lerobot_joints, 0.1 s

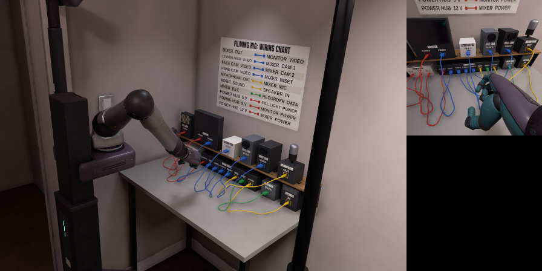R joints 98 63 56 131 -13 -9 -18, 413 -131 164, 25 54 -81, 91 -42 0, 23, tips 17 20 107, 16 73 108, 6 44 74, -10 40 66, -22 39 59. Torso joints 785. Base. Camera -597 -1245 858, 66 67 -34, 72 -69 5
{"j1.pos": 97.6, "j2.pos": 63.0, "j3.pos": 55.6, "j4.pos": 130.6, "j5.pos": -13.3, "j6.pos": -8.5, "j7.pos": -17.8, "grip.pos": 24, "thumb_x.pos": 16.5, "thumb_y.pos": 20.2, "thumb_z.pos": 107.5, "index_x.pos": 16.4, "index_y.pos": 73.1, "index_z.pos": 107.9, "middle_x.pos": 6.4, "middle_y.pos": 43.5, "middle_z.pos": 74.4, "ring_x.pos": -9.6, "ring_y.pos": 40.0, "ring_z.pos": 65.9, "little_x.pos": -21.5, "little_y.pos": 39.2, "little_z.pos": 59.0, "t1.pos": 784.8, "forward.pos": 0.0, "left.pos": 0.0, "turn_left.pos": 0.0}

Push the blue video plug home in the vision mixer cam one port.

{"j1.pos": 75.5, "j2.pos": 52.1, "j3.pos": 50.1, "j4.pos": 133.4, "j5.pos": 13.3, "j6.pos": -28.8, "j7.pos": -8.5, "grip.pos": 15, "thumb_x.pos": 17.0, "thumb_y.pos": 27.0, "thumb_z.pos": 106.3, "index_x.pos": 17.4, "index_y.pos": 65.8, "index_z.pos": 107.7, "middle_x.pos": 6.4, "middle_y.pos": 43.5, "middle_z.pos": 74.5, "ring_x.pos": -9.7, "ring_y.pos": 40.2, "ring_z.pos": 65.3, "little_x.pos": -21.3, "little_y.pos": 39.0, "little_z.pos": 58.5, "t1.pos": 784.8, "forward.pos": 0.1, "left.pos": 0.0, "turn_left.pos": 0.0}
